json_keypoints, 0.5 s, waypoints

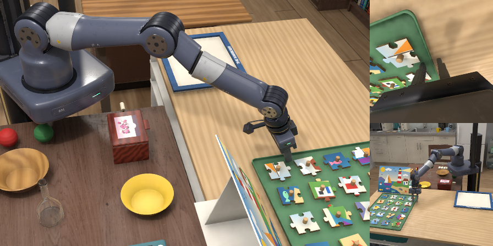R 665 421 21, 16 31 -94, -89 46 0, 30. Base. Camera 1191 -486 1011, -55 51 -66, 66 75 3
{"arm": {"points": [646.5, 384.8, 133.4, 687.4, 409.8, 20.6, 642.8, 433.1, 20.8]}, "base": [0.0, 0.0, 0.000]}

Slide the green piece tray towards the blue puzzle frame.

{"arm": {"points": [646.0, 384.6, 133.0, 673.7, 416.5, 20.2, 655.6, 425.9, 20.3]}}
